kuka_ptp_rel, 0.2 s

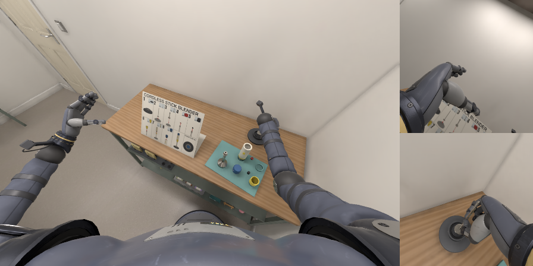R joints 28 13 -5 60 -24 -64 93, 649 -409 128, 34 3 -94, 19 -98 4, 0, tips 18 36 106, 19 53 108, 7 45 65, -10 41 58, -22 41 53. L joints -16 54 8 94 3 40 125, 503 385 435, 43 -90 6, -80 -41 -43, 96, tips 15 12 123, 21 -106 124, 4 -106 125, -13 -107 122, -28 -104 102. Torso joints 929. Camera 124 -1 809, 57 0 -82, -1 -100 0

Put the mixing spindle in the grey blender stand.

R: PTP_REL {A1 1.32, A2 -0.27, A3 -0.19, A4 -3.86, A5 -0.70, A6 2.31, A7 1.17}
R: GRIP(0.4)
L: PTP_REL {A1 0.11, A2 0.00, A3 -0.11, A4 0.02, A5 -0.03, A6 -0.10, A7 -0.01}
